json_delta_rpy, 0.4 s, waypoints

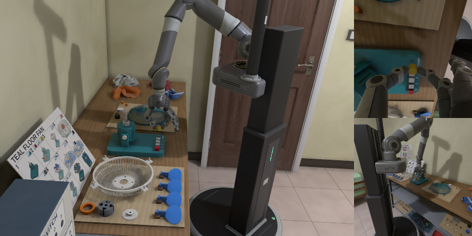R 300 372 100, -2 -2 -100, -70 -71 3, 20, tips 0 -23 175, 30 97 176, 0 20 177, -30 94 176. Base. Camera -748 1331 805, 63 -65 -42, -70 -71 6

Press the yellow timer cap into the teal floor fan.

{"arm": {"position": {"x": 0.8, "y": 0.0, "z": -34.1}, "rotation": {"roll": -0.2, "pitch": 0.5, "yaw": -0.5}, "grip": 0.04, "thumb": {"thumb_x": 0.0, "thumb_y": 13.5, "thumb_z": -4.7}, "index": {"index_x": 0.0, "index_y": 0.3, "index_z": -0.1}, "middle": {"middle_x": 0.0, "middle_y": -21.1, "middle_z": -8.5}, "ring": {"ring_x": 0.0, "ring_y": 0.4, "ring_z": -0.2}}}
